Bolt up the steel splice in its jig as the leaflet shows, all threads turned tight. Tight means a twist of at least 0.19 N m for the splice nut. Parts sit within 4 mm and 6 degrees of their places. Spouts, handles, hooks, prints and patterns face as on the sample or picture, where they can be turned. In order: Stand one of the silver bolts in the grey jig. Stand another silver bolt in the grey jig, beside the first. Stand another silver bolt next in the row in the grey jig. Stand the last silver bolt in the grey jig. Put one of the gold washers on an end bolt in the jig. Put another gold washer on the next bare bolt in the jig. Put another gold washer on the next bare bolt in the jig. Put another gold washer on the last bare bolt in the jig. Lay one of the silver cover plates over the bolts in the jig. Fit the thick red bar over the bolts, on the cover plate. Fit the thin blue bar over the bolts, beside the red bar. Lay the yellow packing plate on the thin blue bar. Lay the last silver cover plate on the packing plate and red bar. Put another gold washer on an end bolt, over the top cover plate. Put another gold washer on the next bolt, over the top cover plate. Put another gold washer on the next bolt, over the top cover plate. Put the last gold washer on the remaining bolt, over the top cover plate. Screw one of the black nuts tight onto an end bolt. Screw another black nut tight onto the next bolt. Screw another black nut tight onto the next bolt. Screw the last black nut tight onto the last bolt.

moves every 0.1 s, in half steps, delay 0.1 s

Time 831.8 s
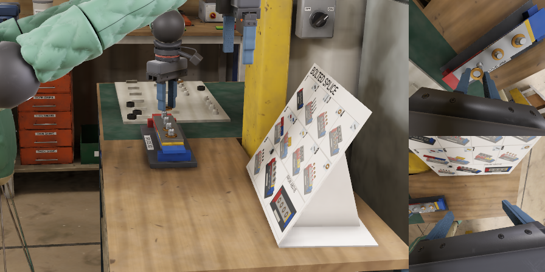C517 R517563584500600500528500404110e411564544 L478619684500600501436501423028e445554807

hold
hold
hold
L498508500
L498520500
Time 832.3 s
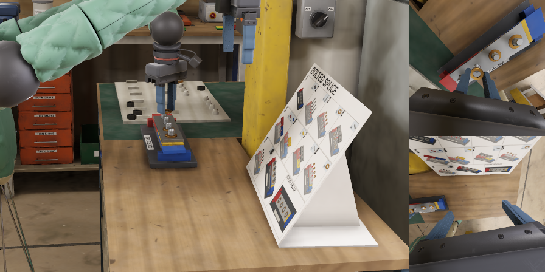C517 R517563584500600500528500404110e411564544 L478620683500600500436500423028e445555805

L498526500
L498526502
L498524502e508516488
L498520502
hold
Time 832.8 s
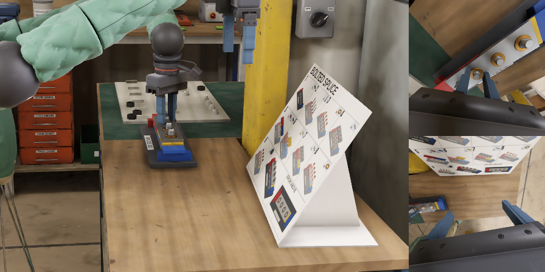C517 R517563585500600500528500404110e411564544 L478627683500600500436500423028e447558805

hold
hold
L498500502500500500515
hold
hold
L496498500
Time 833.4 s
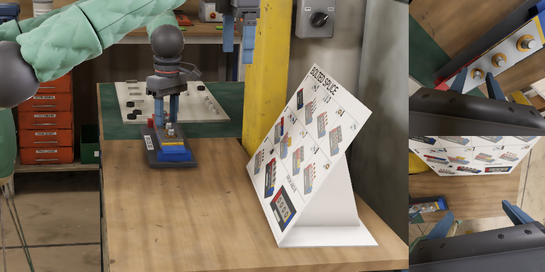C517 R517563584500600500528500404110e411564544 L478628683500600500436500423043e447558805

L496494500
L496470502
L498444510
L499438540
L497452574
L500476600
